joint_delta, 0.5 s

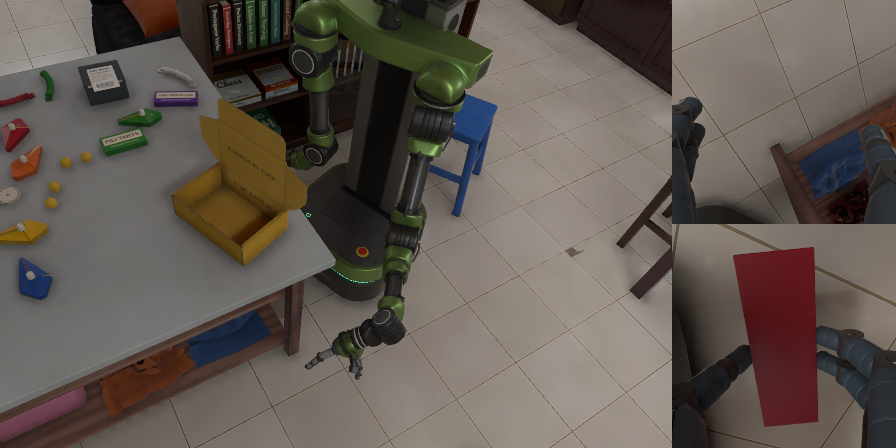R joints 82 -15 69 4 -92 -3, 118 -349 88, 9 -2 -100, 12 -99 3, 48, tips 0 -33 145, 12 32 147, -12 32 146. L joints 27 23 80 52 -80 103, 658 383 434, 29 -10 -95, 62 -74 27, 126, tips 0 75 146, 12 -74 147, -12 -74 147. Torso joints 173. Base. Camera 1247 687 1886, -54 -34 -77, -62 78 9

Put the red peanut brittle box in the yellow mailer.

R500496511500494501486t500510498i500490498m500490498 L500501502500498503500t500500500i500500500m500500499 T507 B500500500
